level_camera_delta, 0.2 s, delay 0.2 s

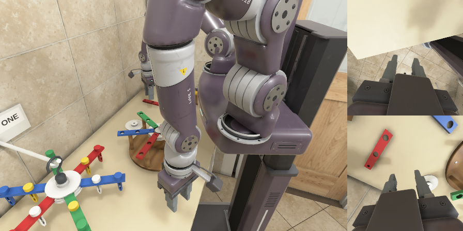R -130 549 1005, 1 100 -1, 44 -1 -90, 46. L 17 479 315, 1 100 1, 72 -1 69, 38. Base. Camera 1465, 0 56 83, 100 -1 0

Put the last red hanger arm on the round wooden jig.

R509539591501585500500 L500500500 B500500500
